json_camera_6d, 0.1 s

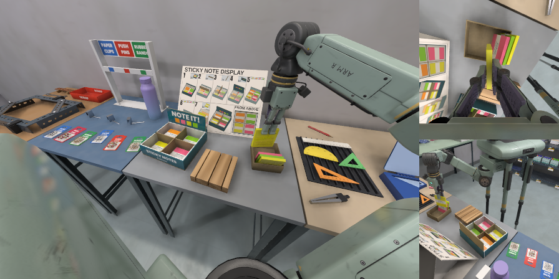R 199 -39 479, -1 78 63, 4 63 -78, 10. Base. Camera 443, 0 -77 -64
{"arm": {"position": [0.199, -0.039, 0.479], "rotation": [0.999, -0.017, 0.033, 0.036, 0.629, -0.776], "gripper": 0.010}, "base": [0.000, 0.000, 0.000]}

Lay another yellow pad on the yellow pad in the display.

{"arm": {"position": [0.142, -0.043, 0.485], "rotation": [0.923, -0.220, 0.317, 0.385, 0.567, -0.728], "gripper": 0.007}, "base": [0.000, 0.000, 0.000]}
